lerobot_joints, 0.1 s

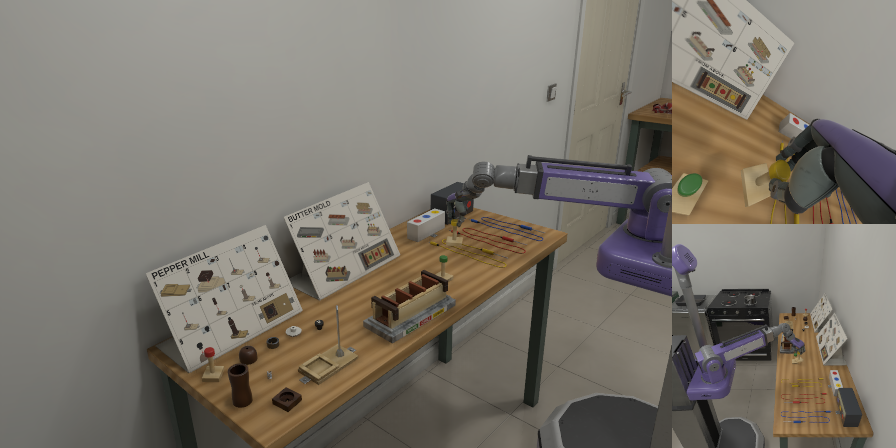R joints -29 95 36 -29 -70 52, 612 228 1042, 1 -1 -100, 95 -32 1, 20, tips 14 30 122, 21 66 123, 3 63 123, -8 31 78, -18 32 71. Torso joints 699. Base. Camera -353 1833 1865, 63 -66 -40, -74 -67 -5
{"j1.pos": -29.1, "j2.pos": 94.8, "j3.pos": 36.1, "j4.pos": -28.9, "j5.pos": -70.2, "j6.pos": 51.8, "grip.pos": 21, "thumb_x.pos": 14.2, "thumb_y.pos": 29.8, "thumb_z.pos": 122.3, "index_x.pos": 21.2, "index_y.pos": 65.8, "index_z.pos": 123.2, "middle_x.pos": 2.6, "middle_y.pos": 63.3, "middle_z.pos": 122.6, "ring_x.pos": -8.3, "ring_y.pos": 31.2, "ring_z.pos": 77.8, "little_x.pos": -18.4, "little_y.pos": 31.8, "little_z.pos": 70.6, "t1.pos": 698.9, "forward.pos": 0.0, "left.pos": 0.0, "turn_left.pos": 0.0}

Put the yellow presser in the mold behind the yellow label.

{"j1.pos": -35.7, "j2.pos": 95.6, "j3.pos": 57.7, "j4.pos": -32.4, "j5.pos": -77.7, "j6.pos": 62.5, "grip.pos": 5, "thumb_x.pos": 15.4, "thumb_y.pos": 43.1, "thumb_z.pos": 117.9, "index_x.pos": 21.3, "index_y.pos": 56.6, "index_z.pos": 121.5, "middle_x.pos": 3.2, "middle_y.pos": 58.9, "middle_z.pos": 121.1, "ring_x.pos": -8.3, "ring_y.pos": 31.1, "ring_z.pos": 77.4, "little_x.pos": -18.1, "little_y.pos": 32.0, "little_z.pos": 71.0, "t1.pos": 698.9, "forward.pos": 0.0, "left.pos": 0.1, "turn_left.pos": 0.0}
